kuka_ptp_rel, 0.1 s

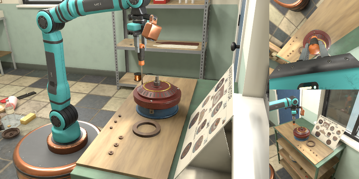R joints 17 -2 84 0 98 19, 598 -162 284, 1 0 -100, 59 81 1, 31. Base. Camera 832 -1323 620, -21 89 -41, 98 21 -4

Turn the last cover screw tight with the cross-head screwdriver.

PTP_REL {A1 -0.10, A2 -0.03, A3 0.03, A4 0.04, A5 -0.10, A6 11.84}
GRIP(0.0)
